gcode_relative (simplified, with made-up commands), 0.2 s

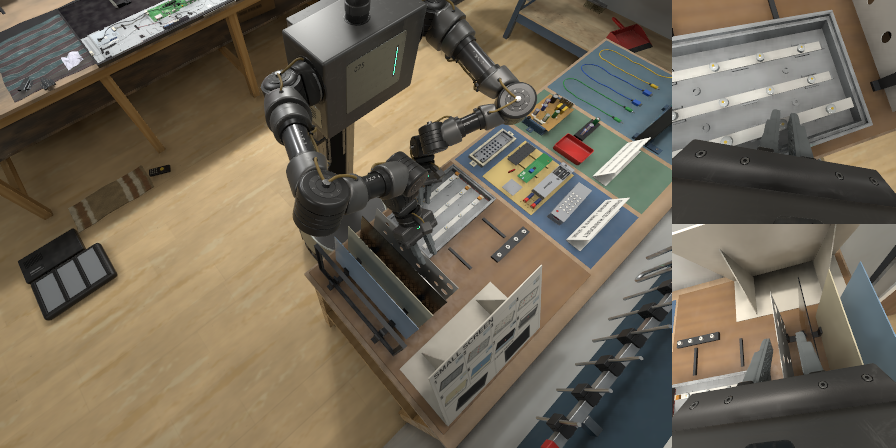R 577 -193 244, 67 0 -74, 0 -100 0, 34. L 405 29 63, 48 -25 -84, -46 -89 -1, 13. Base. Camera 689 -577 1121, -36 26 -90, 64 77 -3

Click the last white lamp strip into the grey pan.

T2 G91 G1 X-0.2 Y0.4 Z-12.0 A0.0 B0.0 C-0.2 S10.4
